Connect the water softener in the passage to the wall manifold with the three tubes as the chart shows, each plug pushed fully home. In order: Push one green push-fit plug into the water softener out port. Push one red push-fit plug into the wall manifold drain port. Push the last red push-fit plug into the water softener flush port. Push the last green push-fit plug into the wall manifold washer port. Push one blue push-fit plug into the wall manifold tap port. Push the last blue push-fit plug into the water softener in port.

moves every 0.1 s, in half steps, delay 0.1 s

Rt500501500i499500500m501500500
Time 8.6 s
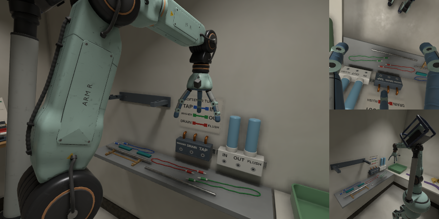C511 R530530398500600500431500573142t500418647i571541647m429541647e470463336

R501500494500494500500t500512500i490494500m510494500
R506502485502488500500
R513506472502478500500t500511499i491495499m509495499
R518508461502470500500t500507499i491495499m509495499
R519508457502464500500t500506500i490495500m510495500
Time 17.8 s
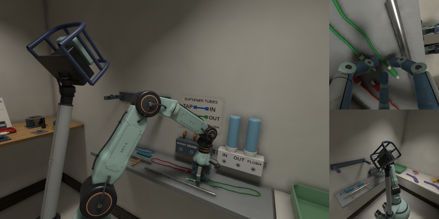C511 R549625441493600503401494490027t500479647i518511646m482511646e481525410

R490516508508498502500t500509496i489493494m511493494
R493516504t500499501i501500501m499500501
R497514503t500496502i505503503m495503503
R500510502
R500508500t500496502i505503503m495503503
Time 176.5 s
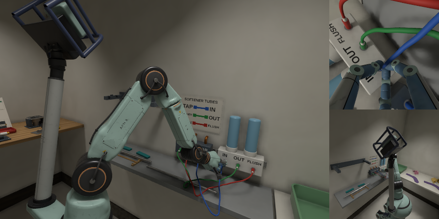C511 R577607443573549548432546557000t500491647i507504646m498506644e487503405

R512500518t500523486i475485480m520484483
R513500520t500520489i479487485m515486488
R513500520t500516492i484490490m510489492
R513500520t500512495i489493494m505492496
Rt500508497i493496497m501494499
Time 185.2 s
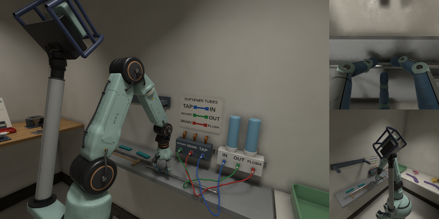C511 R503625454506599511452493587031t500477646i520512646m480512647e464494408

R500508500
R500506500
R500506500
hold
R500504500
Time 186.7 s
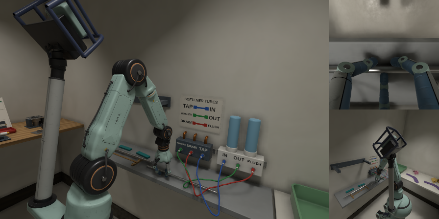C511 R503628454506599511452493587031t500477646i520512646m480512647e466495410

hold
Rm501499499
hold
hold
R499500498
R499502498
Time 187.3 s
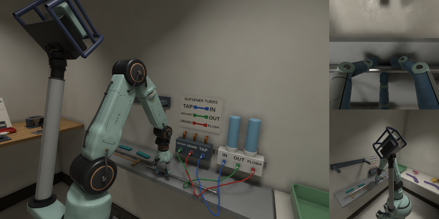C511 R503628454506599511452493587030t500477646i520512646m481511646e466495410

R497502497m500500501
R497502497
R497500495
R498502493m501500500
R496502493
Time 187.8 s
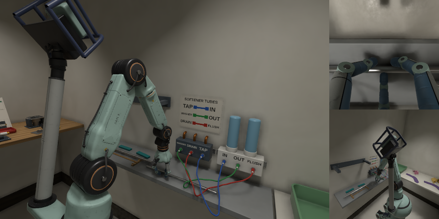C511 R502628453506599511452493587031t500477646i520512646m479511647e465495409

R495502495
R495502495
R498502493m501500500
R496502493
R496502493
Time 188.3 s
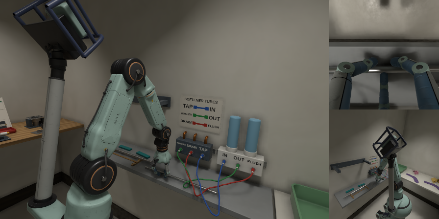C511 R502628452506599511452493587030t500477646i520512646m480512646e465494409

R496502493
R496504493
R496504493
R496502493
R496502493m502499500
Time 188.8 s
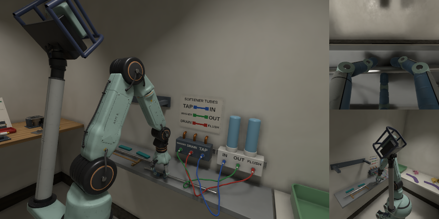C511 R501628450506599511452493587031t500477646i520512646m479512647e464494408

R495504495
R495504495
R496504493
Rm503498500
R497502495m503498500
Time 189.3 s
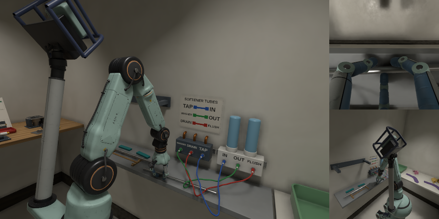C511 R500628449506599511452493587031t500477646i520512646m479512647e463493407

R497504495
R497504495
hold
hold
hold
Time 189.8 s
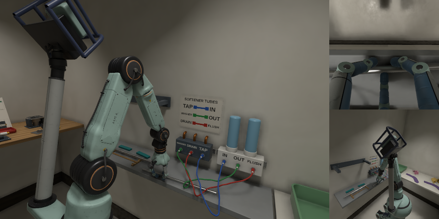C511 R499628448506599511452493587030t500477646i520512646m480512647e463493407

R501502504
R502502507
R504502509
R506502510
R506502510m499500500
R506500508
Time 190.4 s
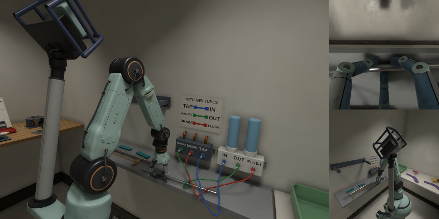C511 R500628449506599511452493587029t500477646i520512646m482511647e464494408

R504498507m498501500
R502500507
R502500507
R505500505
R505500505
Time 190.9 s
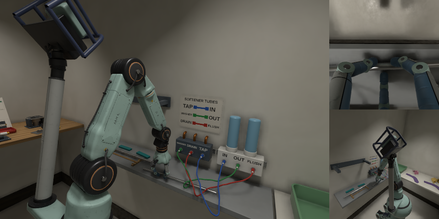C511 R501628451506599511452493587030t500477646i520512646m480511647e465494409

R504500507
R504500507
R504500507
R502500507
R503500505
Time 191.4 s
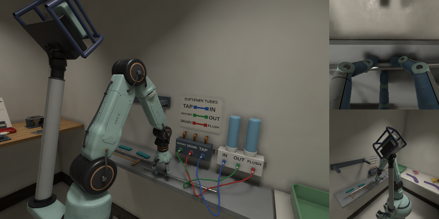C511 R502628453506599511452493587030t500477646i520512646m480511647e465495410

R505500505
R504500507
R504500507
R504502507
R503502505
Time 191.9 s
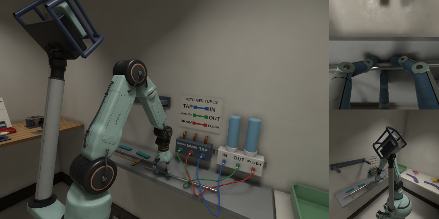C511 R503628455506599511452493587030t500477646i520512646m480511647e466496411

R503500505
hold
hold
hold
R500500502
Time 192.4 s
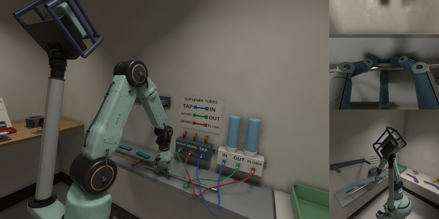C511 R504628456506599511452493587030t500477646i520512646m480511647e467496411

R501500504
R503500505
R505500505
R504500507
R504500507
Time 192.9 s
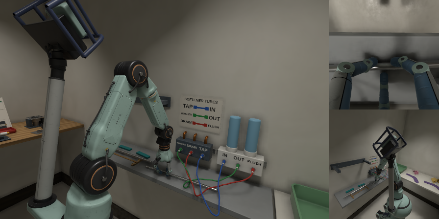C511 R505628457506599511452493587030t500477646i520512646m480511647e467496412

R502500507
R503500505
R505500505
hold
hold
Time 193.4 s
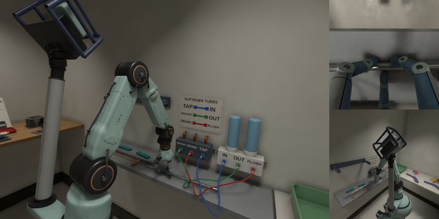C511 R506628459506599511452493587030t500477646i520512646m480511647e468497413

hold
hold
hold
hold
hold
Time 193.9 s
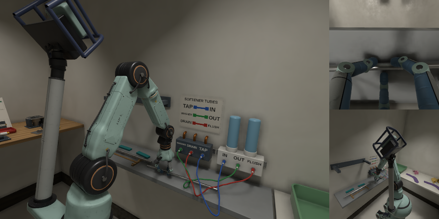C511 R506628459506599511452493587030t500477646i520512646m480511647e468497413

hold
hold
R501498504502500499500
R502496507
R503496505
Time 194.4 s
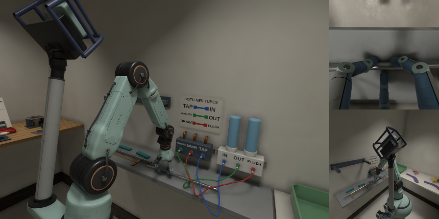C511 R506628459506599511452493587030t500477646i520512646m480511647e468497413

R505496505
R504496507
R502496507
hold
R502500500
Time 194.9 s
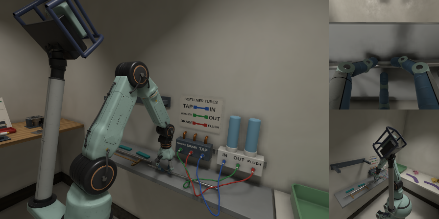C511 R507627461507599512452493587030t500477646i520512646m480511647e468497413

hold
hold
R500488500
R499474498498500500500
R497460495
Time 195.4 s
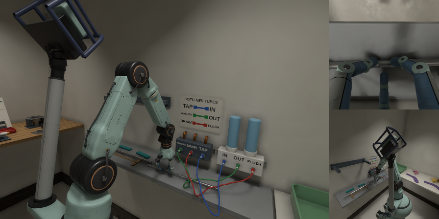C511 R507626461507599512452493587030t500477646i520512646m480511647e467497412

R495450495t500494500i505503500m495503500
R487432486
R479418476i505503500m495503500
R472416466t500495500i505503500m495503500
R464420462t500495500i505503500m495503500
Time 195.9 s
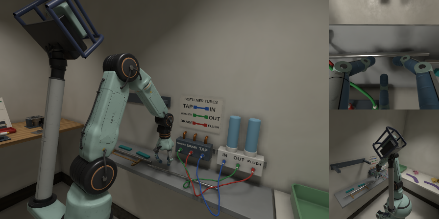C511 R504610458507599511452493587041t500471646i524514647m476514647e458491401

R464430464t500494500i505503500m495503500
R469438467t500495500i505502500m495503500
R476452473t500495500i505502500m496503500
R482464481m497502500
R492482492
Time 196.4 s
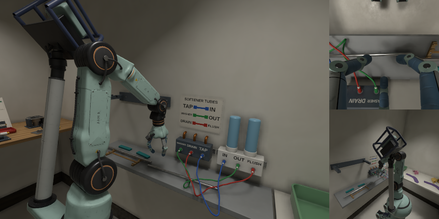C511 R496592448507599512452493587056t500464647i531518647m469518647e443486384

hold
R500500500
hold
hold
hold
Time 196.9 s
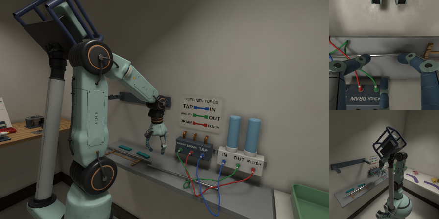C511 R494590447507599511452494587060t500462647i533519647m467519647e442486382

hold
hold
hold
hold
hold
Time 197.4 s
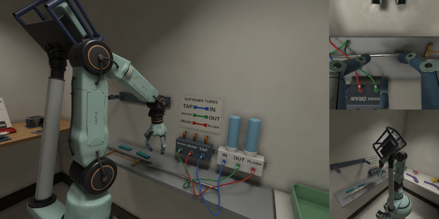C511 R494590447507599511452494587060t500462647i533519647m467519647e442486382

done
